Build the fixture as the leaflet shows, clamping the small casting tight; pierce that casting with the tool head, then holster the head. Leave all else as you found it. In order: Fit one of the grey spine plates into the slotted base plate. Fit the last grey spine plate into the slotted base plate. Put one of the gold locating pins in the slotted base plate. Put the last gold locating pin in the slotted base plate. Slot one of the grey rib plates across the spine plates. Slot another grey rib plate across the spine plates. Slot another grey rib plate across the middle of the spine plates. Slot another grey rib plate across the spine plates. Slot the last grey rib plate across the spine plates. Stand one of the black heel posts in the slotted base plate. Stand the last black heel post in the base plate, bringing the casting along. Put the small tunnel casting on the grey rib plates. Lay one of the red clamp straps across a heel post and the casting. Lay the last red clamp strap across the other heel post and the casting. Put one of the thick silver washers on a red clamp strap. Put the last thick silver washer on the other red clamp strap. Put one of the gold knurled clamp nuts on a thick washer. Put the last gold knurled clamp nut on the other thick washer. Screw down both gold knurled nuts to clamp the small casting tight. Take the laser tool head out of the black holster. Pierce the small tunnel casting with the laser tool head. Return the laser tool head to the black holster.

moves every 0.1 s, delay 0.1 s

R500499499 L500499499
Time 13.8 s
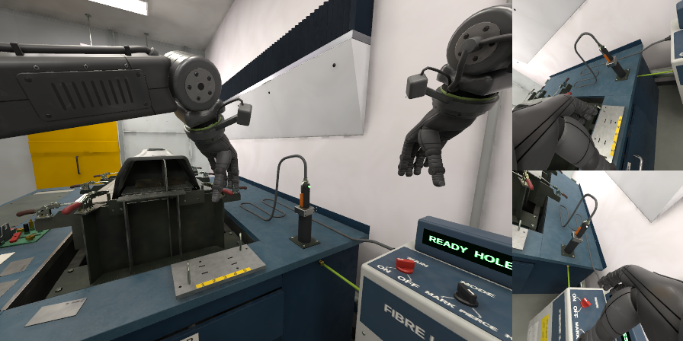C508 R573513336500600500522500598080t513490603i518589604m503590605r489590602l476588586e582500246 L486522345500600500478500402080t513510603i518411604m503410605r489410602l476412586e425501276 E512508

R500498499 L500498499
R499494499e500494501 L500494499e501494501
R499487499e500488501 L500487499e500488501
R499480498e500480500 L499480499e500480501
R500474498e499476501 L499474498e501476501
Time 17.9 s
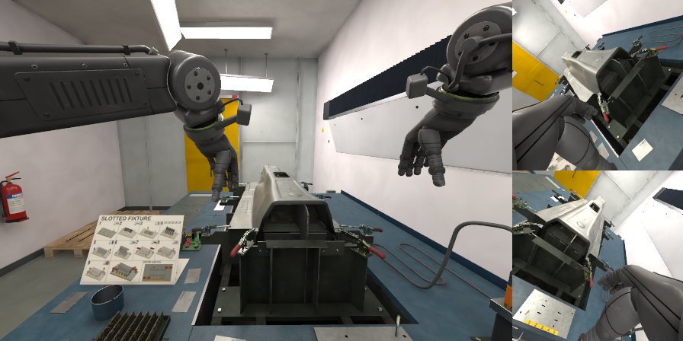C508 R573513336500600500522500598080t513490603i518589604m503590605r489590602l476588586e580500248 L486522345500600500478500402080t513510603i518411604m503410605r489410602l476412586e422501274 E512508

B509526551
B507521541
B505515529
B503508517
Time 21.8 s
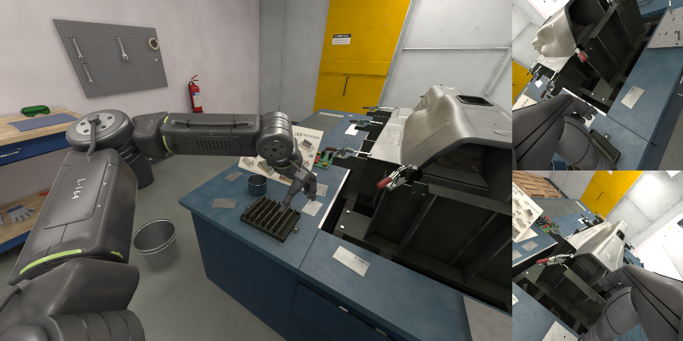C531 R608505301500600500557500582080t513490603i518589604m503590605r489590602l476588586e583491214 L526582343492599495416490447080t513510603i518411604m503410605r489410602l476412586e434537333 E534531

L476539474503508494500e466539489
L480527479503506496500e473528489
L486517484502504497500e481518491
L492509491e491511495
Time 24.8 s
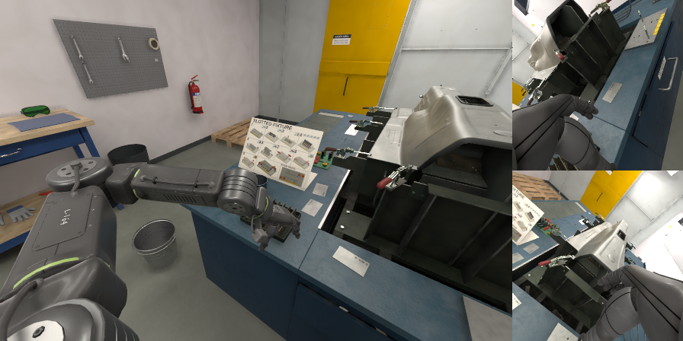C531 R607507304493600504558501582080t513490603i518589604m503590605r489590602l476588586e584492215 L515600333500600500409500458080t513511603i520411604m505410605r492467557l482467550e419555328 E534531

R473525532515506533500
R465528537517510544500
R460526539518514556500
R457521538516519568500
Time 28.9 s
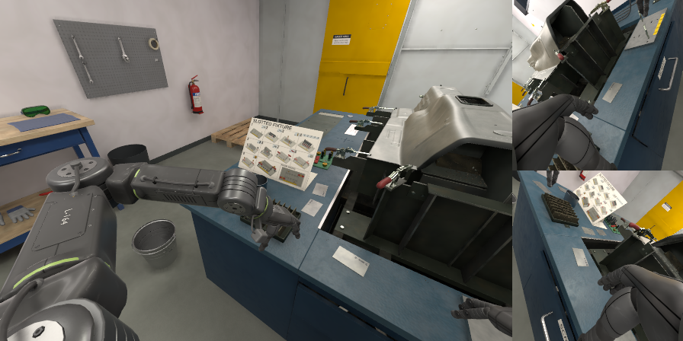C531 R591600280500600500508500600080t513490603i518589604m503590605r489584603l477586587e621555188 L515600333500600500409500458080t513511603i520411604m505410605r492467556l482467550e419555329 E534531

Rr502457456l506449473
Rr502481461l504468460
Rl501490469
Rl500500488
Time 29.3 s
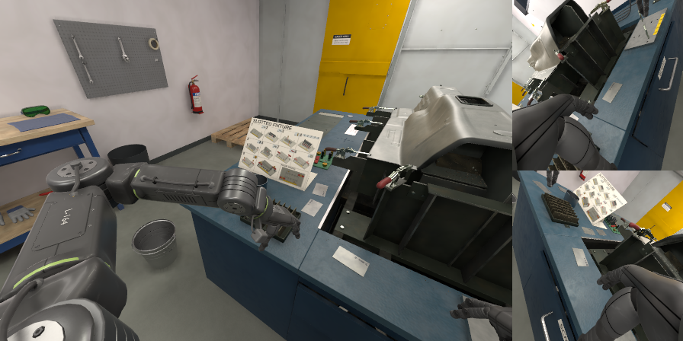C531 R591600280500600500508500600080t513489603i520589604m505590605r491533559l482532558e621555188 L515600333500600500409500458080t513511603i520411604m505410605r492467556l482467550e419555329 E534531

Rr500500498l500500496
E489503
Rr500500499 E464509
E431517
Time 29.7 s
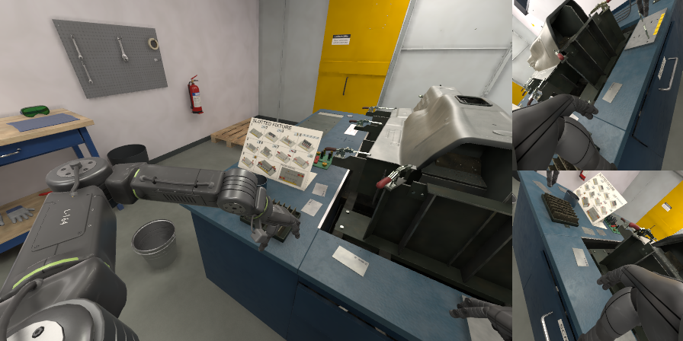C532 R590600282500600500506500600080t513489603i520589604m505590605r492533556l482532551e622555191 L513600333500600500410500456080t513511603i520411604m505410605r492467556l482467550e417555327 E533532

E404524
E392527
E401525
E429518
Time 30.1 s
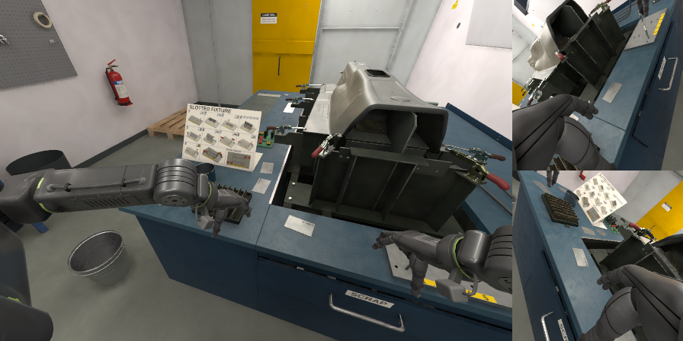C537 R563598313500600500468500595080t513489603i520589604m505590605r492533556l482532550e628553241 L473598331500600500434500425080t513511603i520411604m505410605r492467556l482467550e386553289 E511537

hold
hold
L500500499
hold
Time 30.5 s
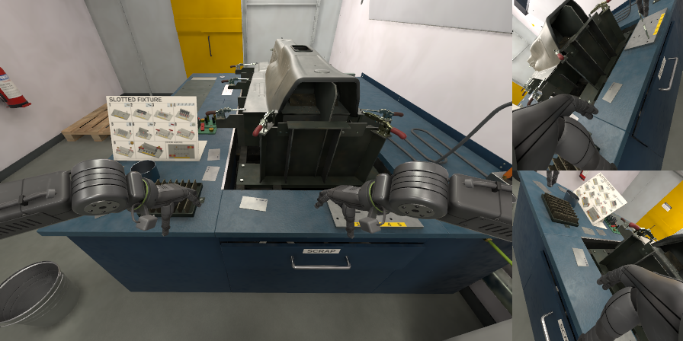C540 R547597324500600500451500587080t513489603i520589604m505590605r492533556l482532550e624552265 L455597325500600500449500414080t513511603i520411604m505410605r492467556l482467550e377552267 E500540

hold
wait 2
B500502500
B499506499
B498512498
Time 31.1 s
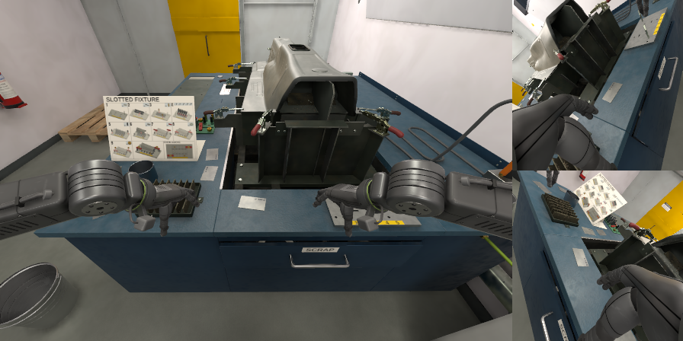C540 R547597324500600500451500587080t513489603i520589604m505590605r492533556l482532550e623552265 L454597324500600500449500414080t513511603i520411604m505410605r492467556l482467550e376552266 E500540

B496518497
B495524496
B494529495
B494535494
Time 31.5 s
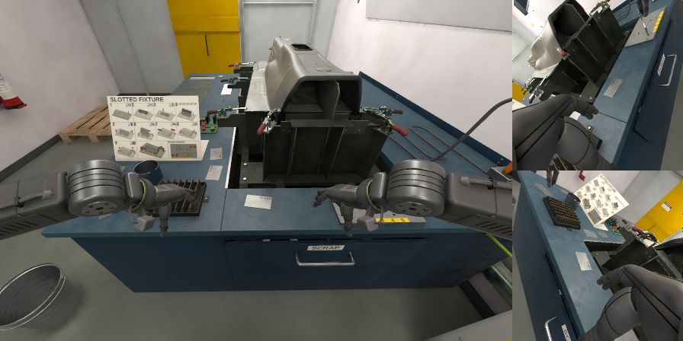C540 R547597324500600500451500587080t513489603i520589604m505590605r492533556l482532550e623552265 L454597324500600500449500414080t513511603i520411604m505410605r492467556l482467550e377552266 E500540

B493540493
B492545493
B490550492
B490555491
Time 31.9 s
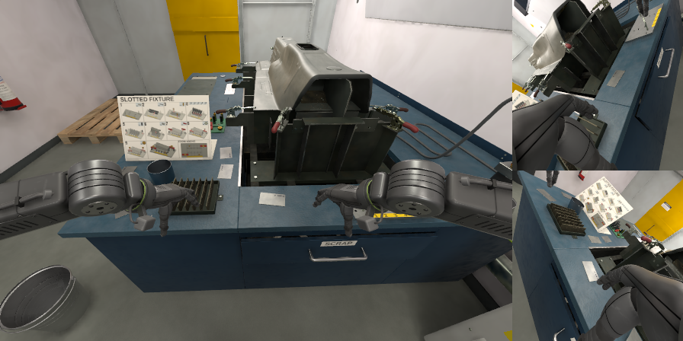C540 R547597324500600500451500587080t513489603i520589604m505590605r492533556l482532550e623552265 L454597324500600500449500414080t513511603i520411604m505410605r492467556l482467550e376552266 E500540

B489558490
B489561490
B488565490
B488568489
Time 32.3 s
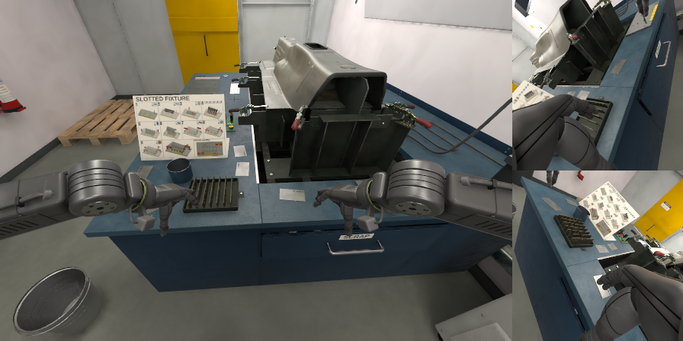C540 R547597324500600500451500587080t513489603i520589604m505590605r492533556l482532550e623552265 L454597324500600500449500414080t513511603i520411604m505410605r492467556l482467550e377552267 E500540

B487569488
B487571488
B487572488
B487573488
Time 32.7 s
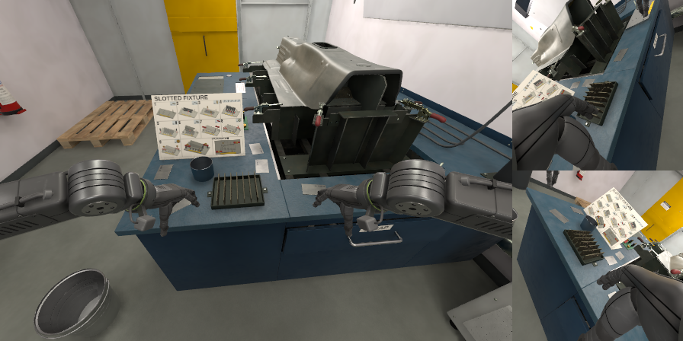C540 R547597324500600500451500587080t513489603i520589604m505590605r492533556l482532550e623552265 L454597325500600500449500414080t513511603i520411604m505410605r492467556l482467550e377553267 E500540

B487573488
B487573488
B487572488
B487571489
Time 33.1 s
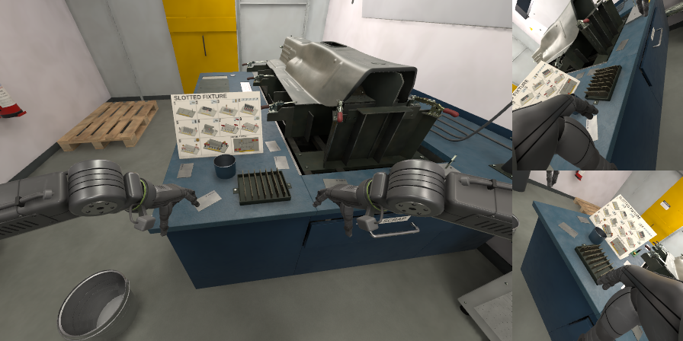C540 R547597324500600500451500587080t513489603i520589604m505590605r492533556l482532550e624552265 L454597325500600500449500414080t513511603i520411604m505410605r492467556l482467550e377552267 E500540

B487569489
B488566489
B489563489
B489560490
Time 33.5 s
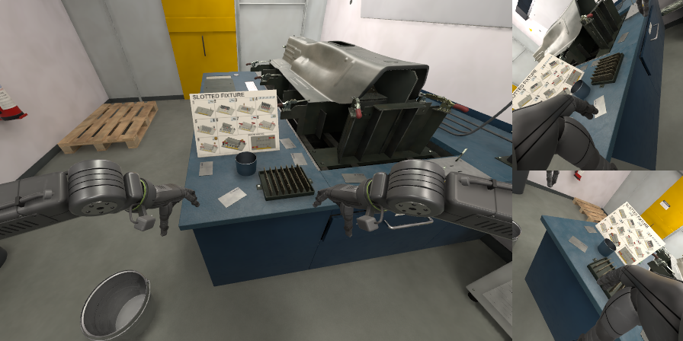C540 R547597324500600500451500587080t513489603i520589604m505590605r492533556l482532550e627552266 L455597325500600500449500414080t513511603i520411604m505410605r492467556l482467550e381553267 E500540

B489557491
B490553492
B491548492
B492543492
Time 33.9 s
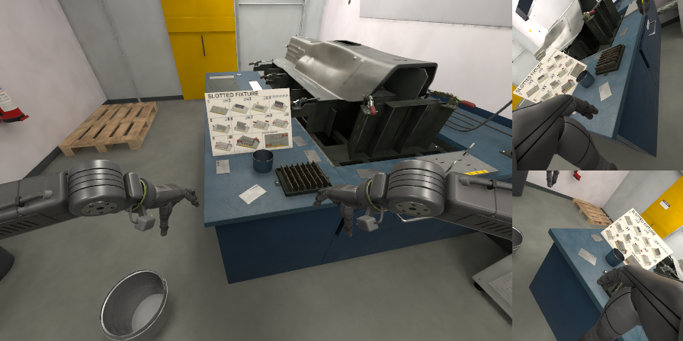C540 R547597324500600500451500587080t513489603i520589604m505590605r492533556l482532550e627552266 L455597325500600500449500414080t513511603i520411604m505410605r492467556l482467550e380553267 E500540

B493539493
B494533495
B495527496
B496522497
